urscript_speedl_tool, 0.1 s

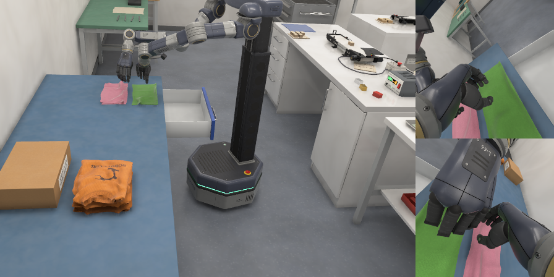R -386 839 1980, 0 100 -4, -4 -4 -100, 32, tips 14 23 124, 21 70 126, 4 71 125, -12 71 122, -28 73 110. L -285 839 1987, -1 100 4, 21 4 -98, 34, tips 15 -22 125, 21 -71 125, 4 -71 125, -13 -72 122, -28 -74 109. Base. Camera 1727, 4 52 85, 100 -7 0

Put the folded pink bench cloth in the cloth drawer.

speedl(in_tool([0.000, 0.000, 0.000, 0.00, 0.00, 0.00]), a=5) # right
rq_move(169) # right
set_thumb([0.000, 0.000, 0.000]) # right
set_index([0.000, 0.000, 0.000]) # right
set_middle([0.000, 0.000, 0.000]) # right
set_ring([0.000, 0.000, 0.000]) # right
set_little([0.000, 0.000, 0.000]) # right
speedl(in_tool([0.000, 0.000, 0.000, 0.00, 0.00, 0.00]), a=5) # left
rq_move(166) # left
set_thumb([0.000, 0.000, 0.000]) # left
set_index([0.000, 0.000, 0.000]) # left
set_middle([0.000, 0.000, 0.000]) # left
set_ring([0.000, 0.000, 0.000]) # left
set_little([0.000, 0.000, 0.000]) # left
set_base([0.205, -0.142, 0.15])
